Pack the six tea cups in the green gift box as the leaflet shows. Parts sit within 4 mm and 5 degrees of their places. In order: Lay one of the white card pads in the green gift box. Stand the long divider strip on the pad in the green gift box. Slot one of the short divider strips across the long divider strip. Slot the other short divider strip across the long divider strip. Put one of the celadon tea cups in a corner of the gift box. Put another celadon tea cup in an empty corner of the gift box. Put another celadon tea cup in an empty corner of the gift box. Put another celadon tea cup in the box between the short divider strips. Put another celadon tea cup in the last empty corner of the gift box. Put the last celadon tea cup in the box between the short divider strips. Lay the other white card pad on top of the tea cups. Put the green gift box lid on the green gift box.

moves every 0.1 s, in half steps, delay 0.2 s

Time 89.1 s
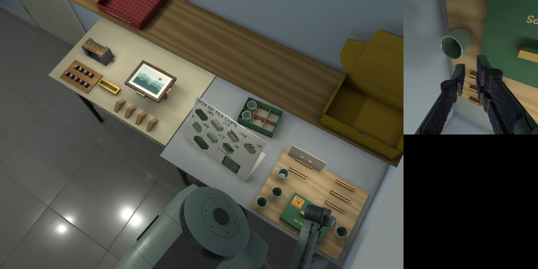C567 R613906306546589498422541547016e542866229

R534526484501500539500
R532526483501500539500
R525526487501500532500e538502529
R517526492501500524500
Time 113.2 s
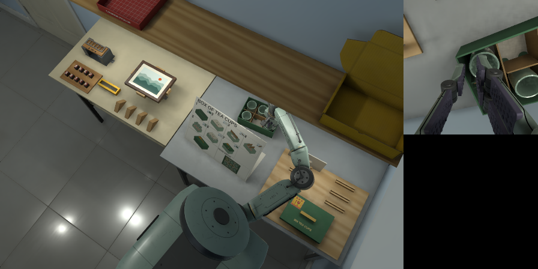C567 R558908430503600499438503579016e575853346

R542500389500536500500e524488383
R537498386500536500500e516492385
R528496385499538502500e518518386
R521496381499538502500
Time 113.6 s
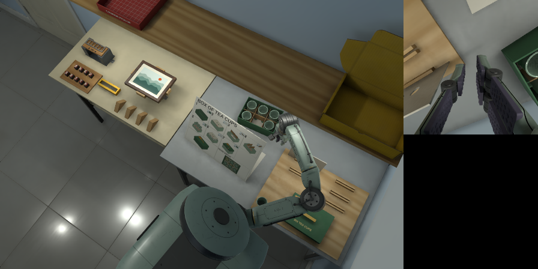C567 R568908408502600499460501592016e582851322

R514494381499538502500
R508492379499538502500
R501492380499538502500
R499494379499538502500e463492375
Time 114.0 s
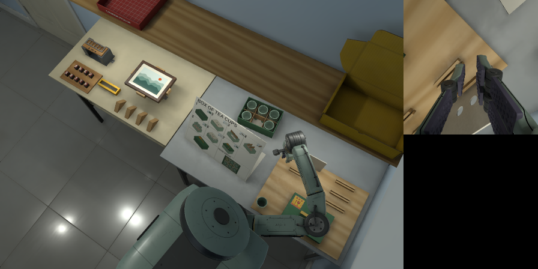C567 R572907384502600500486501599016e584852298

R495494381499536502500
R495492381499536502500
R495494381499536502500
R496496379499536502500e425508384
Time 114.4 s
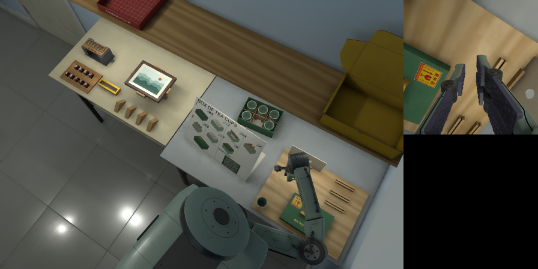C567 R571906359501600500512500599016e577851272

R495498381499534502500
R496498386499532502500e404502397
R498500402499528502500e410498417
R499500426499520502500
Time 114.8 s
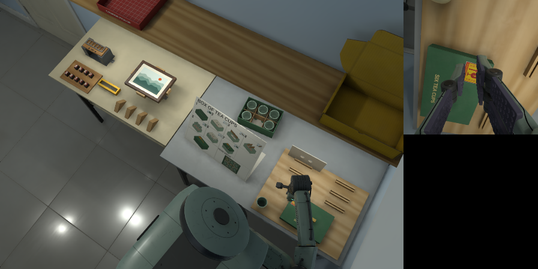C567 R570905335500600500536500593016e562854248

R499500452500512500500
R501500479
hold
hold
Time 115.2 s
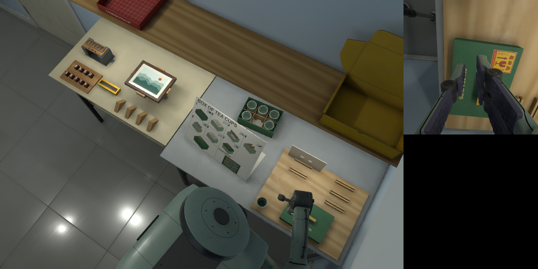C567 R570905321500600501547499588016e547855235

hold
hold
B500502500
B499507500
B498516500
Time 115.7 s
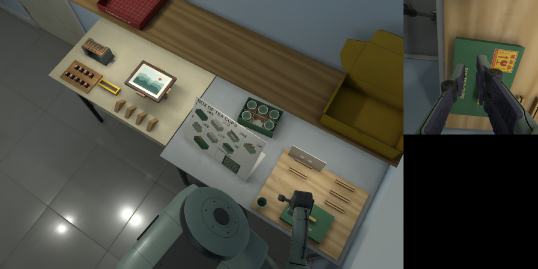C567 R570905321500600500547500588016e546855234

B497525500
B496532500
B495536500
B494539500
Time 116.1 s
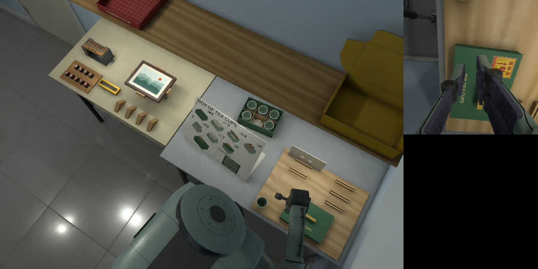C567 R565905324500600500547500588016e542855238

B495540500
B495539500
B496534500
B496528500
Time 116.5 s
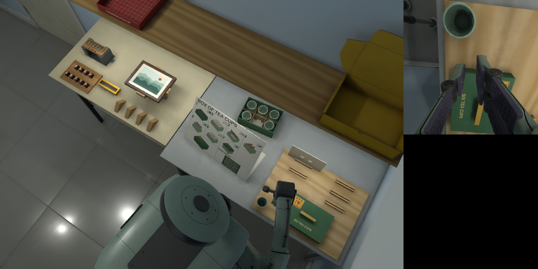C567 R552905333500600500547500588016e529855246

B497521500
B498514500
hold
hold
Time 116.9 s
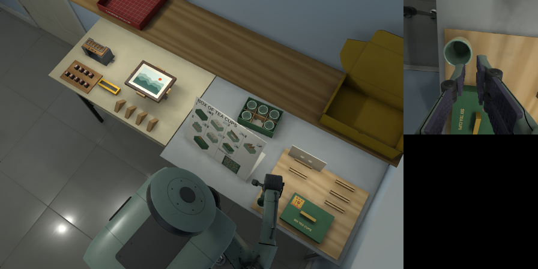C567 R542905340500600500547500588016e518855253

hold
hold
hold
hold
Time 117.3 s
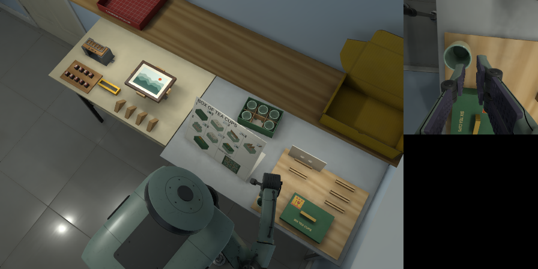C567 R541905340500600500547500588016e517855254

R500524500
R500546500
R498556499
R500550500
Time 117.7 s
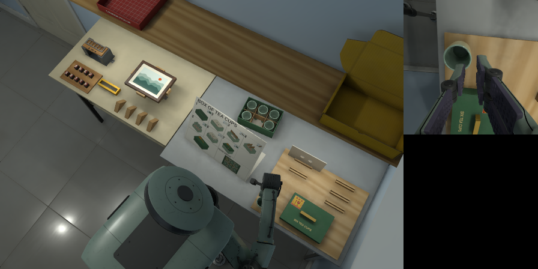C567 R541906340500600500547500588016e517856253

R500544500
R500536500500502500500
R500520500
hold
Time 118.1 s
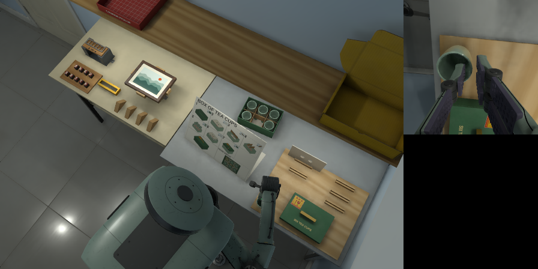C567 R541917340500600500547500588016e518861253

hold
R500500500500500500484
hold
hold
hold
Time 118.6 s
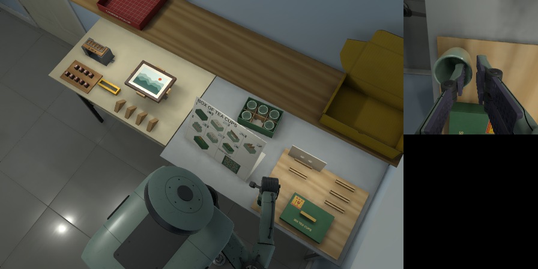C567 R541919340500600500548500588016e519862253

hold
hold
hold
hold
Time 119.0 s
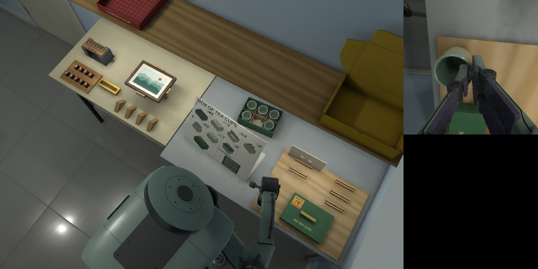C567 R540919340500600500548500588004e519862253

R500498500
R500482500e494486498
R501464503501500503500
R508448517496500514500
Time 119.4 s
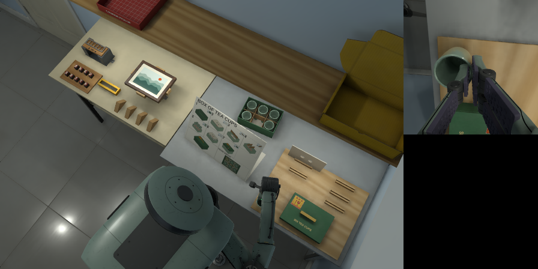C567 R541919340500600500548500588003e519862253

R519440538493500526500
R526436559493500533500
R529436573494500536500
R531442581495500530500
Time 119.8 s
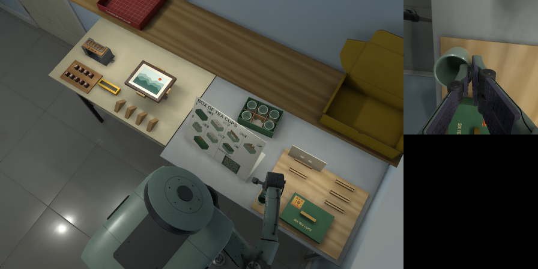C567 R542910344491600498548506588003e524856258

R534448588495498523500e567472604
R533456594497500512500e555472604
R532462599498500506500e546476603
R528474601501500498500
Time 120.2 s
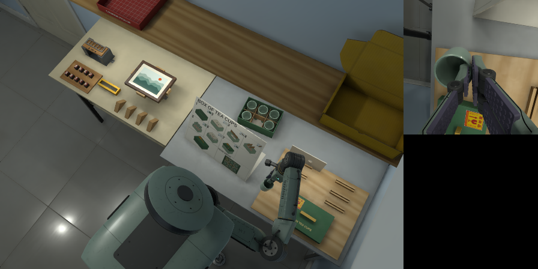C567 R549898360469595494545520587003e540851278

R526484604503500492500
R520496610504500486500
R514504608504500483500e517486589
R506512610505500482500e511486587
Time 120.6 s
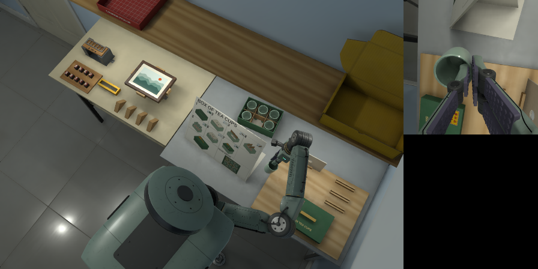C567 R555892381468595493544521587003e548847299

R500516612507502478500e506488587
R493520612507500478500e509506586
R488520608506500480500e511520587
R481520609506500480500e504516590
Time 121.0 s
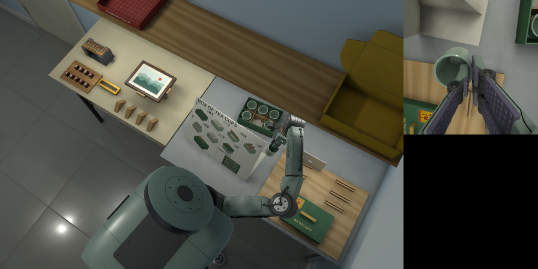C567 R556893403480598495546514588003e551845318

R477518606505502482500e494504588
R470512607505500484500e486498593
R467510605504500486500e481500594
R463508600504500490500e475502591
